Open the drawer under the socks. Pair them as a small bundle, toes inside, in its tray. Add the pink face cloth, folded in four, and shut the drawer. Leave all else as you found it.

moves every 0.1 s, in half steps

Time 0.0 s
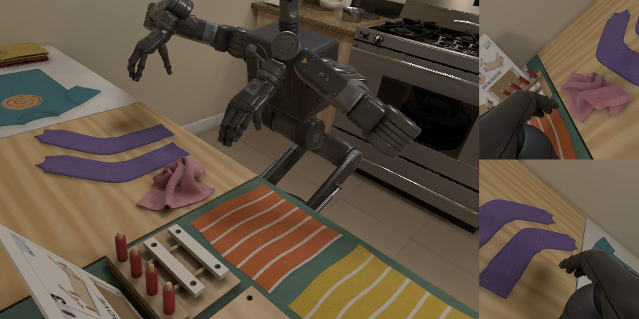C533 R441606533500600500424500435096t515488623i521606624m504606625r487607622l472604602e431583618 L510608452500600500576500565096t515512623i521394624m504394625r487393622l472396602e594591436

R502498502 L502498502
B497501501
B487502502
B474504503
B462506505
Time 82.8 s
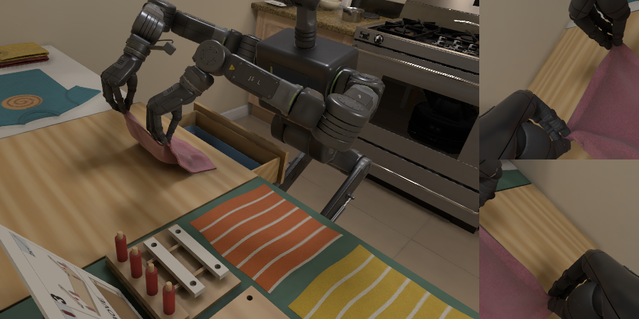C533 R430613478498600499439498420000t515537624i521550625m505549626r488547622l472549609e439571577 L463613445498600493597504523000t515463625i522448626m504449626r487453622l472451609e559583424

R456574454500500498500 L456574456500498500500
R457570458 L460568456
R461564461500502500500e498524456 L461562461
R463560463 L463560461500498500500
R465556463502500500500 L465558465
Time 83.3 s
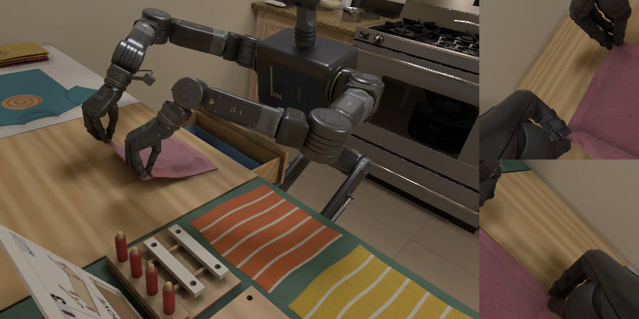C533 R420630468500600499439499421000t515537624i521550625m505549626r488547622l472549609e438578567 L452630435498600494597503524000t515463625i522448626m504449626r487453622l472451609e554593427

R471548471 L471548471
R479532479 L479534479
R490514490 L490514488
hold
hold
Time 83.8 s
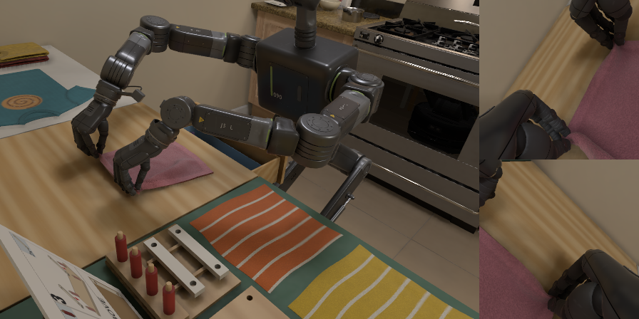C533 R415638463500600500439500420000t515537624i521550625m505549626r488547622l472549609e438582561 L448638430499600494597503525000t515463625i522448626m504449626r487453622l472451609e550597429

hold
hold
R502496500t504532485i498483492m500492495r500502500l500502500 Lt504468484i497519491m500508495r500498500l499498500
R502492500t502515494i500498498m499504499r500507500l499507501 L502494500t502485494i498503498m500497498r500493500l498491501
Rt500493499i500514501m499514500r499517500l498520501 L502492500t500507500i499487500m500486500r498477502l499480501
R502490500t500485500i499516500m500518500r500519500l500520500 L502490500t500516500i500482499m500481500r499478500l501478500
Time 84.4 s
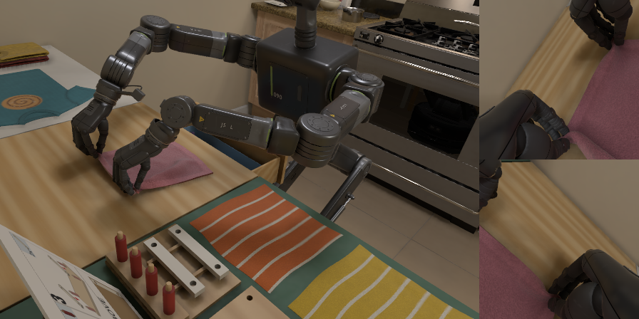C533 R415637463500600500439500421001t515538624i522554626m504554625r487554622l471557610e438581561 L447637430498600494597503525003t515462624i521443627m504444625r487445622l471443610e550597429

R500486500t500482500i499520499m500516499l501514499 L504486498t500519500i500483498m500482500r501484499
R500478498t500488501i499513499m500512500r501509500l501507499 L504480496t500513500i500489499m500491500r502493498l501492499e498486500
R498468500t500496500i500506499m500506500r500506500l501504499 L506468492t500504500i500496500
R502460504i500501500l501503500 L510462492t500499500m500501500
R515456517t500501500 L524456505i500501500
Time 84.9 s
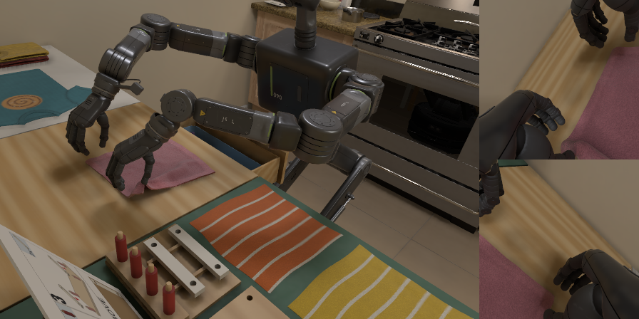C533 R414632463500600500439500421035t515522624i521572625m504571625r488571622l472573609e439580561 L448632428498600494597503525036t515479624i521428625m504428625r488428621l472426610e551593429

R533458531 L537460521500496500500i500501500
R548464548500502500500i500499500 L555466532502490500500
R556470558498504502500 L565472536504484502500
R560478564 L575478535508476502500e549486474
R560484564498504502500 L575484533508472500500
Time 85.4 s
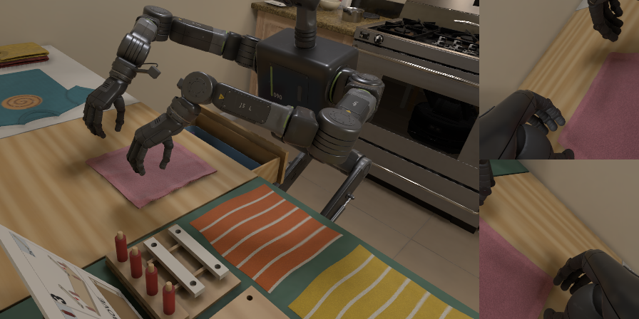C533 R424625474499600499438498422034t515522624i521571625m504571625r487572622l473574609e438576573 L460625435498600496594504534034t515478624i521428625m504428625r488428621l472426610e560590423

R550488552500504500500e502492544 L563488526508474500500
R537492537500504500500e503492528 L545492520506482498500
R519494519e501494516 L526494509504490500500
R508498508e502496504
Re500498500
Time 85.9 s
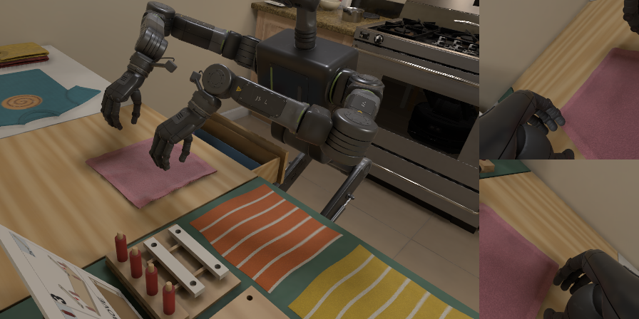C533 R432624482499600499436498423034t515522624i521571625m504571625r487572622l473574609e438575581 L470624440498600500589502546034t515478624i521429625m504428625r488428621l472426610e565589421

hold
L504502502500500498500
hold
hold
R504512498 L502512506500496500500
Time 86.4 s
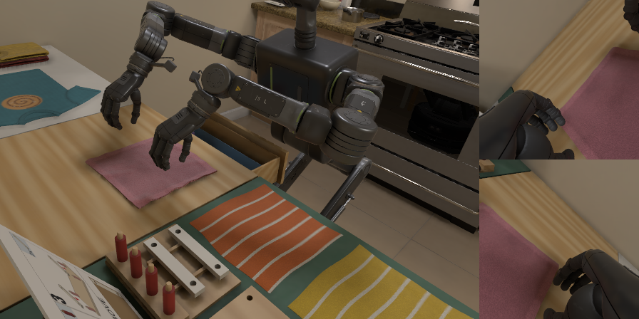C533 R431623482499600499436498423034t515522624i521571625m504571625r487572622l473574609e439574581 L470624440498600499588502547034t515478624i521429625m504428625r488428621l472426610e565588421

R506532496500498500500 L502530510500494500500
R510558494 L503558516500490500500
R510572494 L503572518498488500500
R510568494 L503570516498488500500e488530506
R506556496500498500500 L502556512e490522506
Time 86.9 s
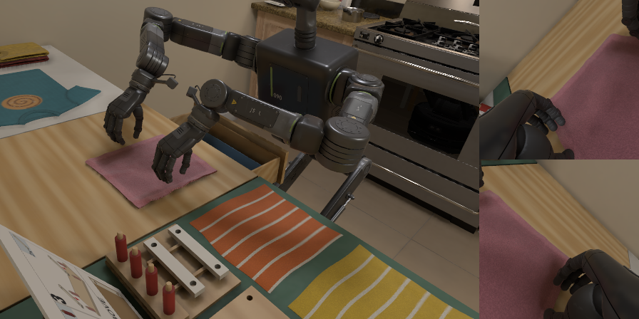C533 R433636481499600499437498423034t515522624i521571625m504571625r487572622l473574609e437579579 L470636443499600499585502553034t515478624i521429625m504428625r488428621l472426610e563594422

R504538498 L502536506
R504524500 L504522502
R502508500 L504510500
hold
hold
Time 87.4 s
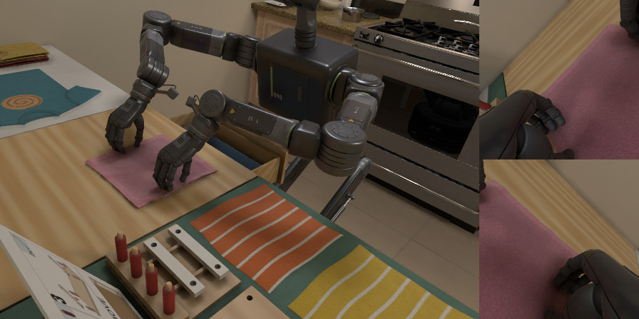C533 R433642480499600499438498422034t515522624i521571625m504571625r487572622l473574609e437582578 L470642443499600498584502554034t515478624i521428625m504428625r488428621l472426610e563597422

Rt500502500i500498500m500498500r500497500l500498500 L502500500t500498500i500502500m500502500r500502500l500502500
R502502500t500504500i500496500m500496500r500494500l500496500 L502502500t500496500i500504500m500505500r500504500l500505500
R502504500l500496500 L502504500i500504500
R502506500t500504500i500496500m500496500r500494500l500495500 L502506500i500504500m500505500r500504500l501505500
Rt500504500i500496500m500496500r500494500l500495500 Lt500496500i500504500m500505500r500504500l501506500
R502506500t500504500i500496500m500496500r500494500l500495500 Li500504500m500505500r500504500l500506500
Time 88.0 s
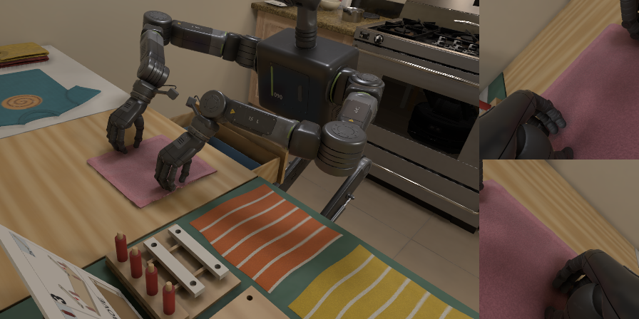C533 R433642480499600498437498422026t515525624i521566625m504566625r487564622l472568609e437582578 L470642444498600498584502554026t515475624i521433625m504434625r488433621l473433610e563597422

Rt500505500i500496500m500496500r500494500l500495500 L500506498i500505500m500505500r500504500l500506500
Rt500505500i500496500m500496500r500494500l500494500 Lt501496500i500505500m500505500r500504500l500506500
Rt500506500i500496500m500496501r500494500l500494500 Lt501495500i500505500m500505500r500504500l500506500
Rt500506500i500496500m500496501r500494500l500494500 Li500505500m500505500r500504500l500506500
Rt500506499i500495500m500496500r500494500l500494500 Lt500494500i500505500m500505500r500504500l500506500
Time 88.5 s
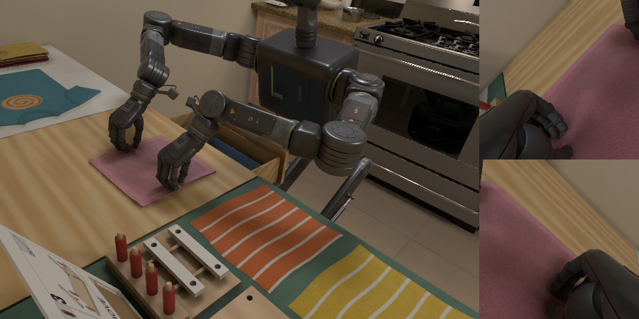C533 R433642480499600499438498422016t514530625i521561625m504560625r487555622l472559610e437582578 L470642443498600498584502554016t515472624i521440625m504442625r488440621l472443610e563597422

Rt501507500i500495500m500495500r500494499l500494500 Lt500494500i500505500m500505500r500504500l500506500
Rt501507500i500495500m500495500r500494499l500494500 Lt500494500i500505500m500505500r500504500l500506500
R502504502i500495500m500496500l501494500 Lt501493500i500505500m500505500r500504500l500505499
Rt500507499i500494500m500495500 Lt501492500i500506500m500505500r500504500
Rt500503499i500494500m500495500 Lt501497499i500506499m500506500r500504500
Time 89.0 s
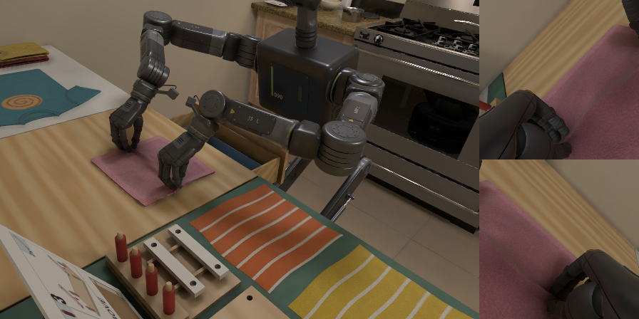C533 R433642480499600499438498422005t515535625i521555626m504555626r487547621l472550610e437582578 L470642443498600498584502554005t514467626i521447626m504448626r488446621l472451609e563597422

Ri500493499m500494500 L504506500i500507499m500506500r500504500
Rt500505499m500498499 L504506500t502481495i499509497m500505498r500506500
Rt502518494i499491496m500496497 Lt504468488i498514494m501506496
Rt503532488i499486494m501493496 Lt505459481i498518491m501509494
Rt505540480i498480490m501490494 Lt506461481i499519491
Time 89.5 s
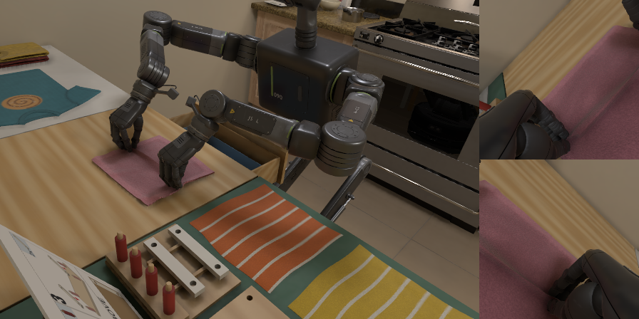C533 R433642480499600498438498422001t515536625i521552626m504552625r487547621l473549610e437582578 L470642444498600498584502554000t513464625i518450625m504450626r488452621l472451609e563597422

Rt505538481m501491495 Li500520490
hold
Li498521490m502511494
Lt504471484
hold
L502498498
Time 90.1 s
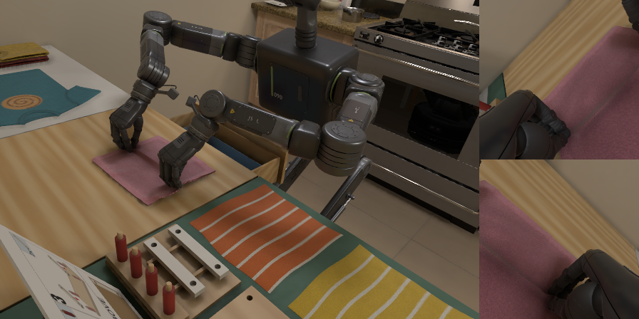C533 R433642480499600498438498422000t515538625i522552626m505552625r487547621l473549610e437582578 L470642444498600498584502554000t515454622i522450626m503450626r488453621l472451609e563597422

L502496498
L504490498
R500504502 L504482498
L504474498
L502476498
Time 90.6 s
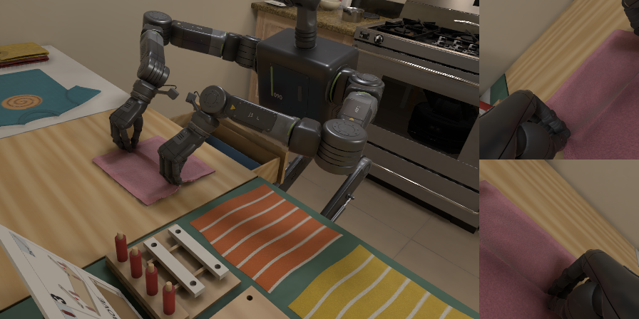C533 R433642480499600498438498422000t515538625i522552626m505552625r487547621l473549610e437582578 L470639443499600498584502554000t514454622i522450626m503450626r488453621l472451609e563596422

L502484498
hold
L502496500
hold
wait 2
R498494500 L500494498
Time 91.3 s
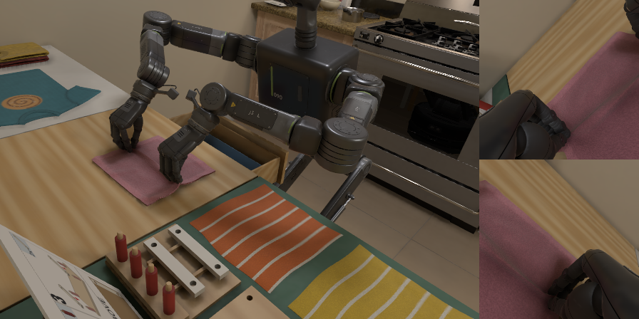C533 R433642480499600498438498422000t515538625i522552626m505552625r487547621l473549610e437582578 L470637443499600498584502554000t514454622i522450626m503450626r488453621l472451609e563595422

R496480498 L496486496
R492460492 L492474492
R488438488 L490462488
R487420483 L487442483
R485412481 L483426481
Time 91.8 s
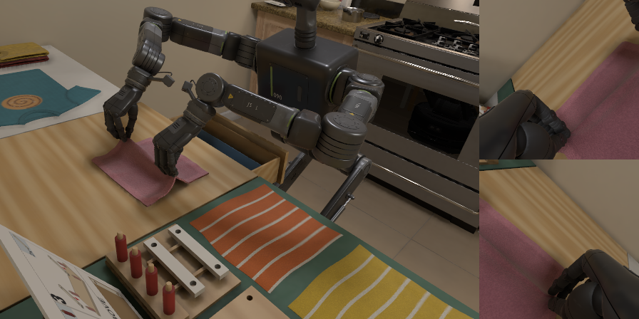C533 R430630478499600499437498422000t515538625i522552626m505552625r487547621l473549610e437578577 L467629440499600498584502554000t514454622i522450626m503450626r488453621l472451609e562592423

R483410479 L481414481e484454511
R483414483 L485416483e486454511
R500428498 L500430498e494462508
R519452519 L521454519
R545486542 L545488542
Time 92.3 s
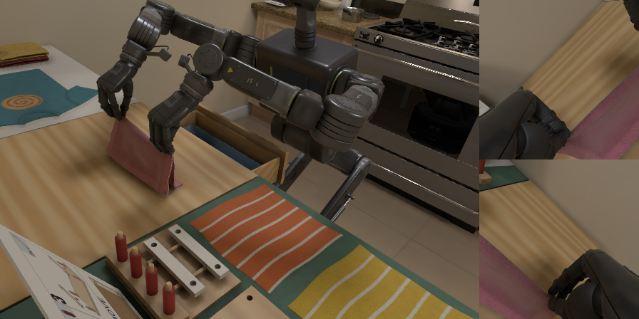C533 R430614477499600499437498422000t515538625i522552626m505552625r487547621l473549610e439571576 L467614440499600498584502554000t514454622i522450626m503450626r488453621l472451609e560583424

R560514556e502502546 L560514556
R568538565e500512554 L568538565
R564548564e502514552 L566548562
R560552558e500520542 L560552558
R554554552 L554556552
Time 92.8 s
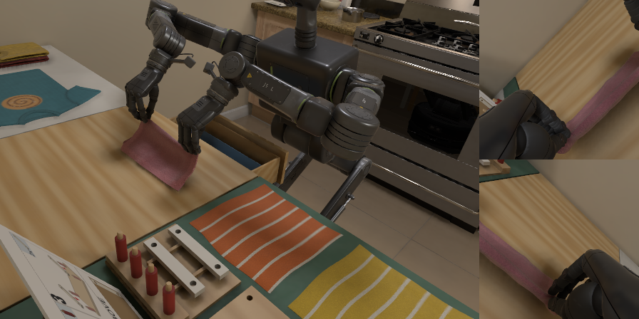C533 R444624492499600498437498422000t515538625i522552626m505552625r487547621l473549610e439574588 L481623455498600498584503554000t514454622i522450626m503450626r488453621l472451609e565586421

R548554544 L548554544
R545554542 L545554542
R543552540 L543550540e502522498
R539548537 L539548537e500520500
R533540531 L533540531502500498500
